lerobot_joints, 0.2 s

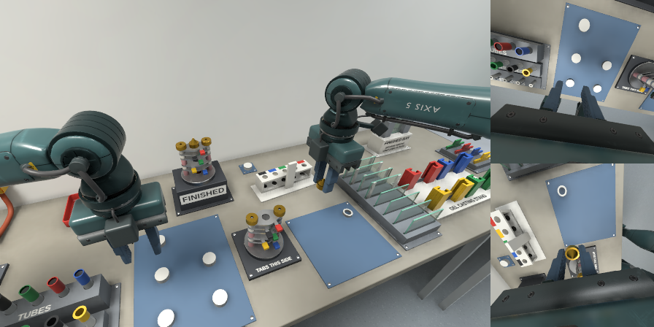R joints 100 37 -100 90 -82 87 -59, 505 -178 158, 0 0 -100, -94 -35 0, 25. L joints 89 52 -83 130 -87 95 -81, 338 172 157, 0 0 -100, 35 -94 0, 36. Torso joints 367. Base. Head 0 37. Camera 116 -1 505, 80 0 -60, -1 -100 0
{"right_j1.pos": 100.5, "right_j2.pos": 37.3, "right_j3.pos": -99.9, "right_j4.pos": 90.2, "right_j5.pos": -81.6, "right_j6.pos": 86.6, "right_j7.pos": -58.7, "right_grip.pos": 23, "left_j1.pos": 89.1, "left_j2.pos": 51.7, "left_j3.pos": -83.2, "left_j4.pos": 130.0, "left_j5.pos": -86.7, "left_j6.pos": 95.0, "left_j7.pos": -81.2, "left_grip.pos": 33, "t1.pos": 366.8, "forward.pos": 0.0, "left.pos": 0.0, "turn_left.pos": 0.0, "pan.pos": -0.3, "tilt.pos": 37.0}

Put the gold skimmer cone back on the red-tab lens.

{"right_j1.pos": 101.1, "right_j2.pos": 32.1, "right_j3.pos": -100.0, "right_j4.pos": 93.3, "right_j5.pos": -80.6, "right_j6.pos": 85.4, "right_j7.pos": -50.5, "right_grip.pos": 20, "left_j1.pos": 89.2, "left_j2.pos": 51.8, "left_j3.pos": -83.1, "left_j4.pos": 130.0, "left_j5.pos": -86.6, "left_j6.pos": 95.0, "left_j7.pos": -81.2, "left_grip.pos": 33, "t1.pos": 366.5, "forward.pos": 0.0, "left.pos": -0.2, "turn_left.pos": 0.0, "pan.pos": -0.3, "tilt.pos": 37.0}
